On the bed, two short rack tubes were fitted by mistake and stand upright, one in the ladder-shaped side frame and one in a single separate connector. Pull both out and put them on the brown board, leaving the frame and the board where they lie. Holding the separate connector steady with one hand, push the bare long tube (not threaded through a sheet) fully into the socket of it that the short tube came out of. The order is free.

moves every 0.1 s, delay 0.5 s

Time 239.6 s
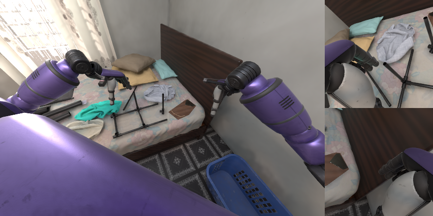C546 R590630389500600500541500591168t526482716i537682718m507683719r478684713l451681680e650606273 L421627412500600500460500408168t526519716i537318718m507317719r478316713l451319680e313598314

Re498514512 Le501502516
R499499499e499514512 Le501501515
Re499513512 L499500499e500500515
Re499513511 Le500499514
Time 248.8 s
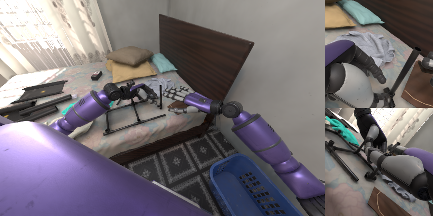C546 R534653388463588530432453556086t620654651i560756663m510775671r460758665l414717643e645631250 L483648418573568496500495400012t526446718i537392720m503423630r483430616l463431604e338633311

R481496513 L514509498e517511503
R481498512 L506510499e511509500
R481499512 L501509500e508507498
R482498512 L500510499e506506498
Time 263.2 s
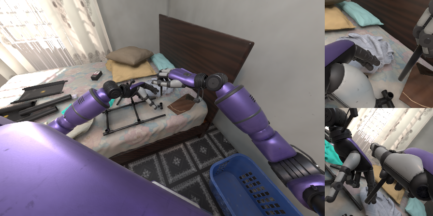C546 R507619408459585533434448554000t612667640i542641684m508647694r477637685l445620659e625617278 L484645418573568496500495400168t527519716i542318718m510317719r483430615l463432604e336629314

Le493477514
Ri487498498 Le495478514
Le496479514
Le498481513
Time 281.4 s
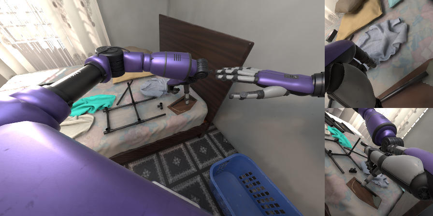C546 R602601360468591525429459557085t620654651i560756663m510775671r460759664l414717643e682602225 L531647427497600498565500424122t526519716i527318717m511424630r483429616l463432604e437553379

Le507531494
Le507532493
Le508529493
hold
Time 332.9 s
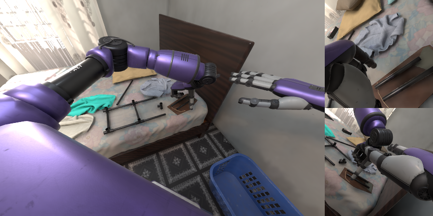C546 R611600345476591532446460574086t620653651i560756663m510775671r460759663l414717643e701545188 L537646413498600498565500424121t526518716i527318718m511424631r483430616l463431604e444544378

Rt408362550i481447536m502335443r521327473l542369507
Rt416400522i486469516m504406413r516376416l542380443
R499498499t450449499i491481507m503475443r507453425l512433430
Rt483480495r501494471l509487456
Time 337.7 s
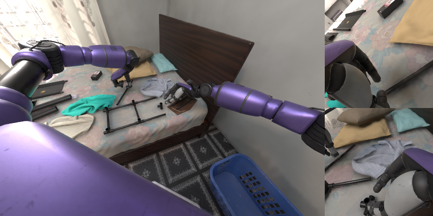C546 R508648418427568491493505600012t526554718i531609720m508576630r483570616l463568604e634574292 L407655470500600500599500484012t529445696i530391698m511424630r483430616l463432604e367545372

Rm498500500
Ri501502501 L500500499m499500500
Ri501501500m498500500 L500507499
Ri501501500 L500515500
Ri501501500m498499499 L499520500
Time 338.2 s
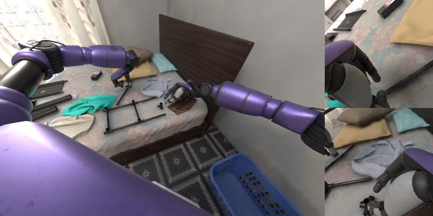C546 R508648419427568491493505600012t526554718i532608719m506577630r483570616l463568604e634574292 L407655470500600500599500484012t529445696i530391698m511424630r483430616l463432604e367545372

Rm498499499 L500518500i500501500e518513507
L500513499
L500509499
L500508499i501500500m499500500
L500507499i501500499
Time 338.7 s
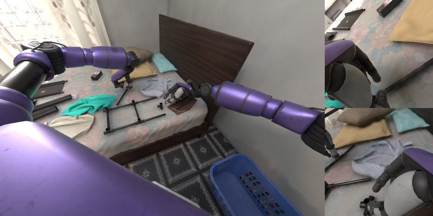C546 R508648419427568492493505600012t526554718i534608719m505577631r483570616l463568604e634574292 L407660470500600500599500484011t529445696i530391698m510424630r483430616l463432604e369549373

L500504499
hold
hold
Li499500501
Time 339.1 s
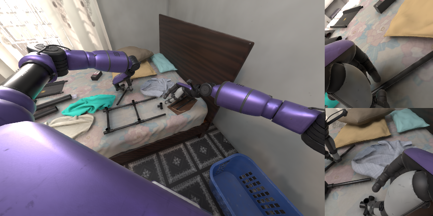C546 R508648419427568492493505600011t526554718i535608719m504576630r483570616l463568604e634574293 L407666471500600500599500484011t529445696i530391699m510424630r483430616l463432604e370551374

Lt500496500i500503501
Lt500495500i500504501
Li501505500
Lt500497500i501505500
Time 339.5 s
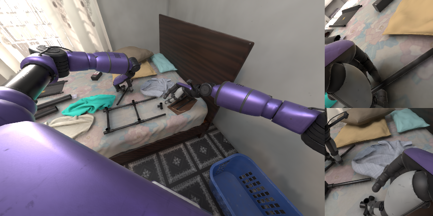C546 R508648419427568491493505600011t526554718i535608719m504576630r483570616l463568604e634574293 L407668471500600500599500484011t529445696i532391697m509424630r483430616l463432604e370551374

Li501505500
Lt500498500i500504500
Lt500497500i500504500
Lt500497500i500499500
Lt500501499i499498500
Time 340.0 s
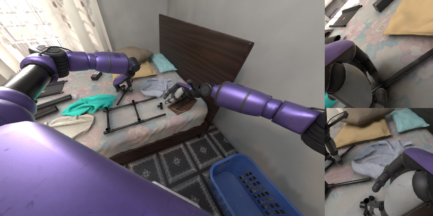C546 R508648419427568491493505600011t526554718i535608719m504576630r483570616l463568604e634574292 L407668471500600501599500484004t529440696i532396698m509424629r483430616l463432604e370551374

Lt500499499i499502499m500500499r500500498l500500499
Lt501498499i500504499m501500494r500500495l501500496
Li500504499r500500495l501499495
Lm501500494r500500495l501499496
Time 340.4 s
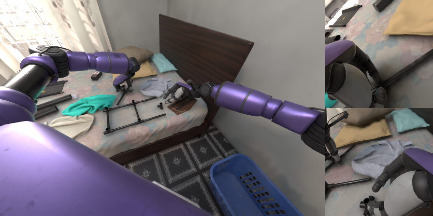C546 R508648419427568491493505600011t526554718i535608719m504576630r483570616l463568604e634574293 L407668471500600501599500484000t529437696i533399698m509424629r483430616l463432604e370551374

Lt500497499m500500495r500500495l501499496
Li499502500m501500495r500499495l501499496
Lm501500495r500499495l500499496
Lm501500495r499499495l500499496
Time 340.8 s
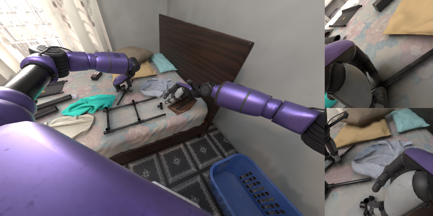C546 R508648419427568491493505600011t526554718i535608719m504576630r483570616l463568604e634574292 L407668471500600500599500484000t530437695i532400697m510424625r483430612l463431600e370551374

L499499499i500503499m500499495r499499496l500499497
L499496499
L500493499t500497499m500499498r500498498l500499498
L500490499
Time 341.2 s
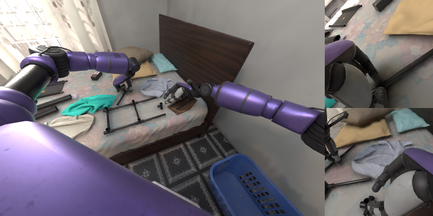C546 R508648419427568491493505600011t526554718i535608719m504576630r483570616l463568604e634574293 L407668471500600500599500484000t529437695i531401697m511424618r483429606l463430595e370551374

L500490499t500497499r500497498
L500491499r499498499
L500490499
L500487500i500503499
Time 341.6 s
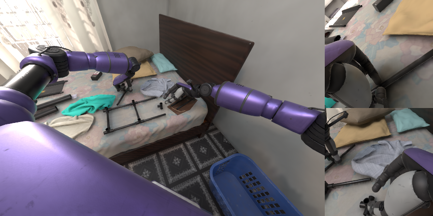C546 R508648418427568491493505600011t526554718i535608719m504576630r483570616l463568604e634574292 L407667471500600500599500484000t529436695i531402697m512423613r483428602l462428592e370551373

L499484500e513497505
L499483499
L499482499t500497499
L500483499
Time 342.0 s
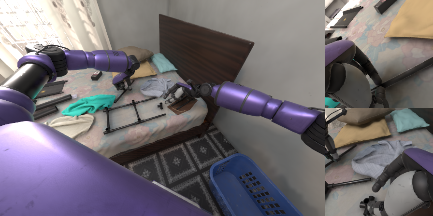C546 R508648418427568491493505600011t526554718i535608719m504576630r483570616l463568604e634574292 L407663470500600500599500484000t529436695i531402697m512422613r482426600l462428591e369549373

L500485499
L499491499
hold
hold
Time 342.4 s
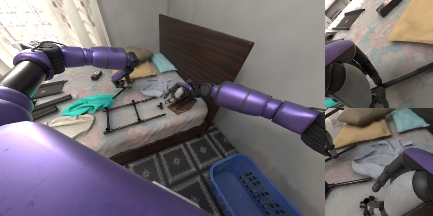C546 R508648419427568491493505600011t526554718i535608719m504576630r483570616l463568604e634574292 L407656471500600501599500484000t529436695i531402697m512422613r482426600l462428591e368546372

hold
L500487499t501495498i501504498m500500501r500500501l501500501
L501476499t501490496i502509496m500500502l501501502
L503468497501500498500t502485494i503514493m500500501l501500501e506490502
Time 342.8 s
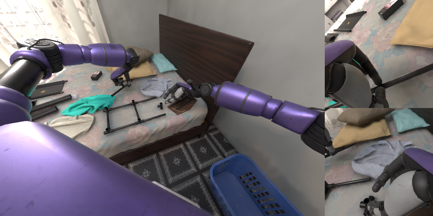C546 R508648419427568491493505600011t526554718i535608719m504576630r483570616l463568604e634574292 L407652471500600500599500484000t529436695i531402697m512422613r482426600l462428591e367544372

L507468495502501496500t502484494i503515493m500499498r500499498l501499499
L515472492505503492500m500499497r500499497l500499498
L523476489507504488500m500499497l500499498
L526479487509504486500r499499498
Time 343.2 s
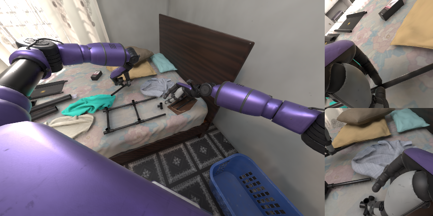C546 R508648418427568491493505600011t526554718i535608719m504576630r483570616l463568604e634574292 L407648471500600501599500484000t529436695i532402697m512423614r482426601l462428592e366543372

L527482487509505485500l501500499
L527483486508505484500e479502488
L527483487508505484500
L527482487508505484500
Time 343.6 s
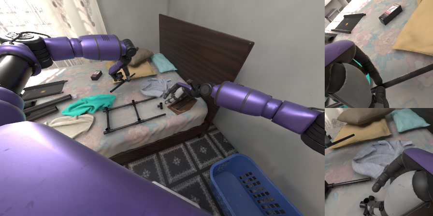C546 R508648418427568491493506600011t526554718i535608719m504576630r483570616l463568604e634574292 L414636468511599509598491480000t529435696i532402698m512421611r483426599l461427590e357538367

L527483487508506484500
L528484487508506484500
L527484487508506484500e486507489
L527485486508506484500e484506487
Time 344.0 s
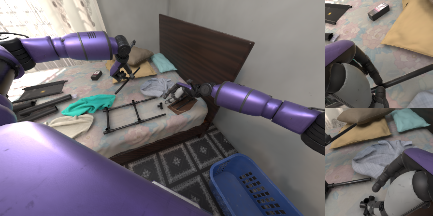C546 R508648418427568491493506600011t526554718i535608719m504576630r483570616l463568604e634574292 L428627464532592523592475471000t529435696i532402698m512421610r482425598l461427589e343538359

L526485486509507485500
L524488485509508485500
L524489485508509485500
L522489484508510485500
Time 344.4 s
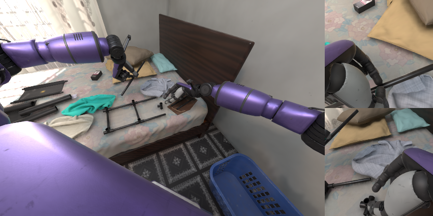C546 R508648418427568491493506600011t526554718i535608719m504576630r483570616l463568604e634574292 L441620459553579531583461459000t529435696i532402698m512421610r482425598l461427589e333541351

L521489484508510485500
L519491484508510486500
L518492483508511486500
L517493483507512487500
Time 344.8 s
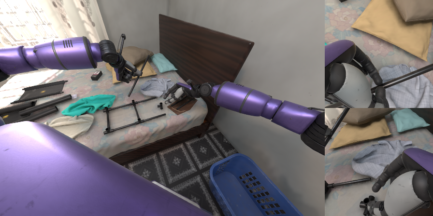C546 R508648419427568491493505600011t526554718i535608719m504576630r483570616l463568604e634574292 L454614454571562534569452445000t529435696i532402698m512421610r482425598l461427589e324545343

L516495483507512487500
L516495483507512488500
L515495483508512488500
L515494484508512488500
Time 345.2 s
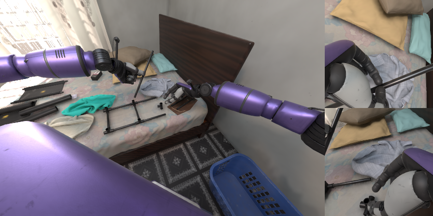C546 R508648419427568491493505600011t526554718i535608719m504576630r483570616l463568604e634574292 L464609448586543529549448430000t529435696i532402698m512421610r482425598l461427589e317549335

L515496484507512489500
L513496486506510491500
L511497488505507492500
L509497489504506493500
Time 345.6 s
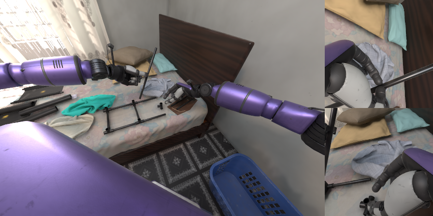C546 R508648419427568492493505600011t526554718i535608719m504576630r483570616l463568604e634574292 L473605440596524515526450417000t529435696i532402698m512421610r482425598l461427589e313552330

L509499490503506495500
L507498493502505496500
L506498493502504496500
L506499493502503496500
